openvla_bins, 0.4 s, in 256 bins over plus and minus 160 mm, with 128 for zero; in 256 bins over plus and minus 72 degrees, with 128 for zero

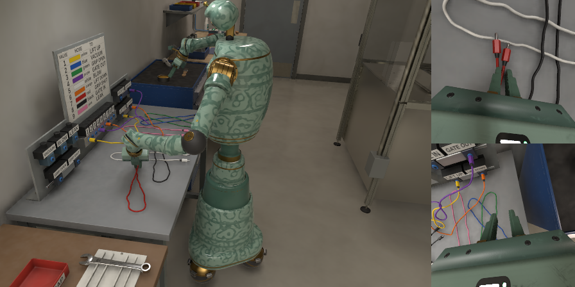R -269 -419 1961, -53 71 46, 13 -47 87, 26. L -356 100 1484, -9 56 82, 99 0 11, 10. Base. Camera 827, 5 -88 -47

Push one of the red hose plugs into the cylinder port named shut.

128 128 128 128 128 128 59 128 124 125 128 128 128 58 128 128 128
